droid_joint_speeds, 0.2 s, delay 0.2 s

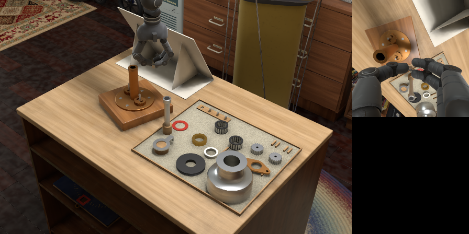R joints 104 64 -117 120 -75 -2 29, 611 -413 205, 0 0 -100, -43 90 0, 5, tips 0 -15 159, 15 12 159, -15 13 160. Torso joints 840. Base. Camera 2101 -10 1175, -77 -16 -62, -21 98 0

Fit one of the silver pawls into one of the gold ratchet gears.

[-0.10, 0.29, 0.00, -0.11, 0.01, -0.10, 0.03, 0.98, 0.000, 0.000, 0.000, 0.000, 0.000, 0.000, 0.000, 0.000, 0.000, 0.000, 0.000, 0.000, 0.00]
